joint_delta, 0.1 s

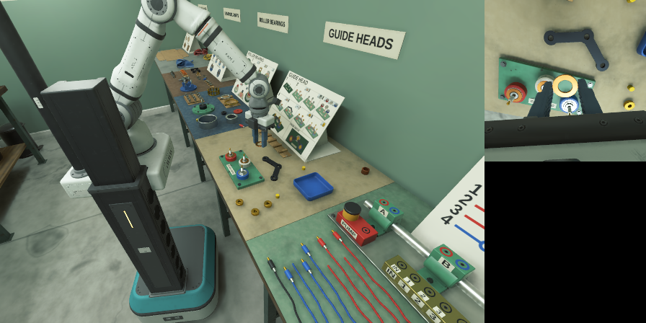R joints 97 31 108 0 41 -44, -2 -506 132, 0 0 -100, -79 -61 0, 36. Torso joints 568. Base. Camera -805 -400 637, 80 -3 -59, -8 -99 -6

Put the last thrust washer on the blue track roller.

R544466567500466481489
